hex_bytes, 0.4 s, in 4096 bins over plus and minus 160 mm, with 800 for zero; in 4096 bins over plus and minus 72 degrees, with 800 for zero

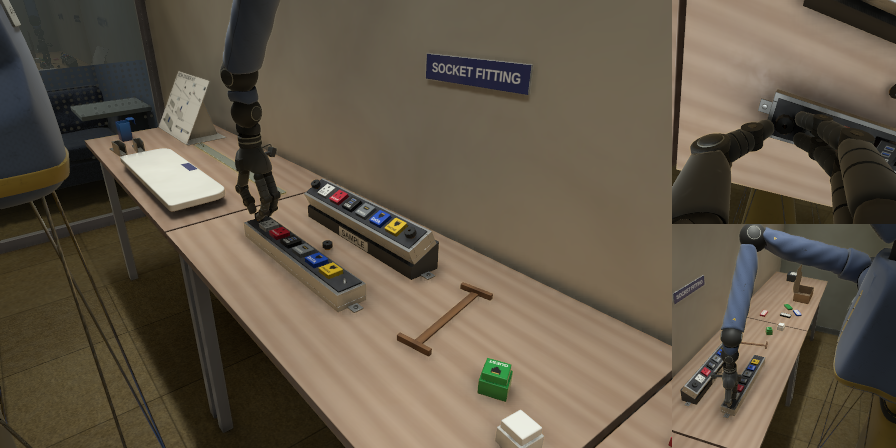R -232 534 1230, 0 100 0, 76 0 -65, 26, tips 0 -25 177, 15 24 178, -15 24 178. Base. Camera 1396, -2 43 90, 100 4 0

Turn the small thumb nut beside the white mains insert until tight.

7F57F781A807806332D43800800800800800800800800800800800800
